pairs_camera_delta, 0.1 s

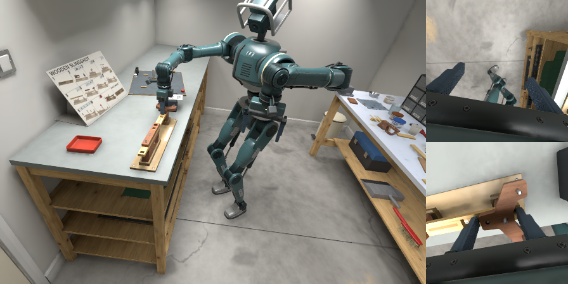R -258 -176 1199, -11 81 58, 8 -57 81, 67. L 167 -30 795, -10 81 58, -94 -27 22, 110. Base. Camera 690, 10 -81 -58

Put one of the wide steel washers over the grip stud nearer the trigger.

R: position x=+0 y=-1 z=-1 | base forward=+0 left=+0 turn_left=+0.0
